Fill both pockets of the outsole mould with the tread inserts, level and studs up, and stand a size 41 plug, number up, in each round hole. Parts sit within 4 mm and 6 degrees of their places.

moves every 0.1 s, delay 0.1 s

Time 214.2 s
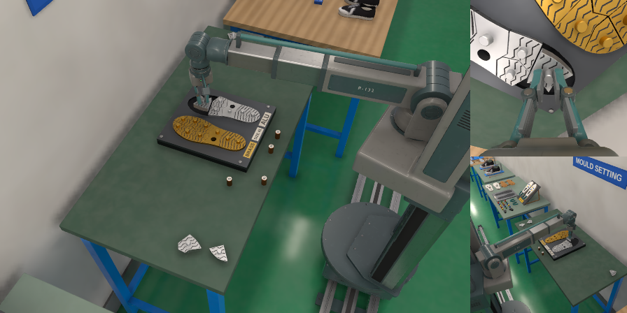C552 R467774523500600500404500473013e492716516

R500518500
R500517500
R500513500
hold
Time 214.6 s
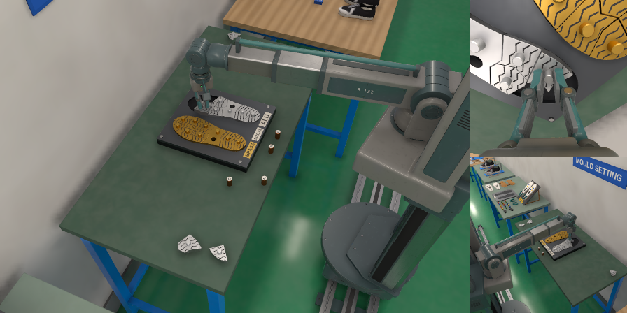C552 R467779523500600500404500473013e492721516

hold
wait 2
R500500500500500500511
hold
hold
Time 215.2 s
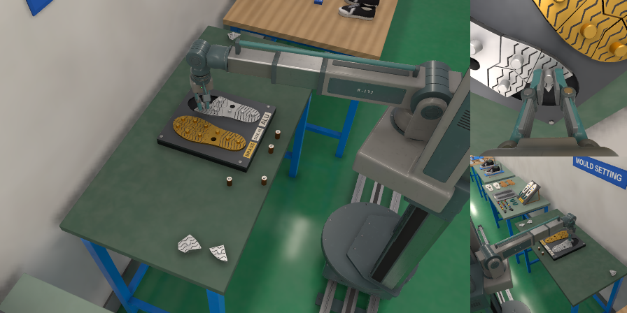C552 R467780523500600500404500473013e492723516

hold
hold
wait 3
R500488500
R500475498500500500509
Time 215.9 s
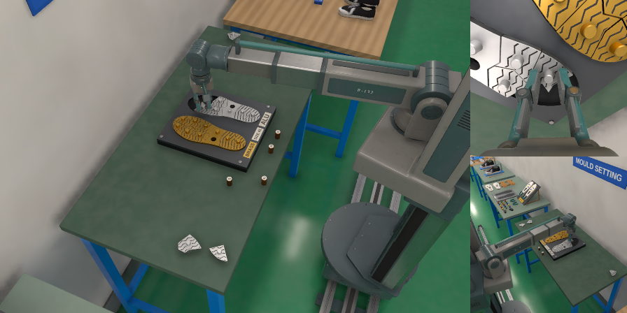C552 R467780523500600500404500473024e492723516

R500464488
R499461474500501500500
R498467455
R497475439
